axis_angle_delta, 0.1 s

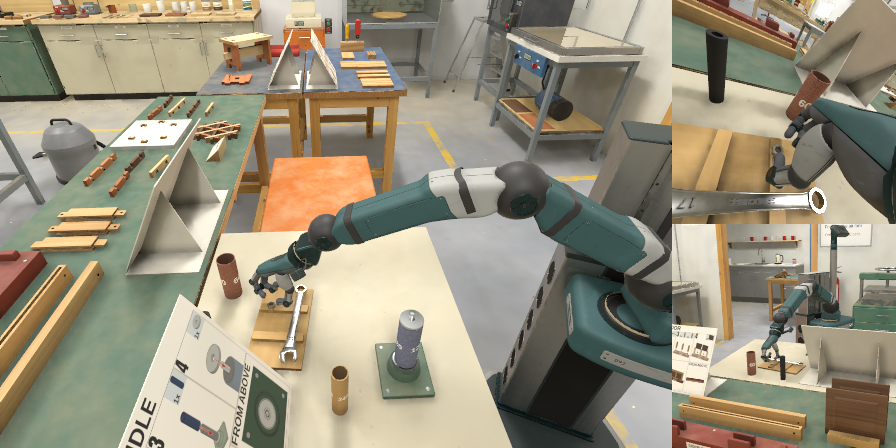R 272 -732 33, 27 -2 -96, -9 -100 0, 17, tips 17 24 106, 17 70 107, 6 44 74. Base. Camera 762 -353 695, -74 -32 -59, -39 92 -1

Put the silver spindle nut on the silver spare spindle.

position: 0.0 0.0 -0.3; gripper: 1.8; thumb: 0.0 0.0 0.0; index: 0.0 -0.1 0.0; middle: 0.0 0.0 0.0
base: 0.0 0.0 0.0
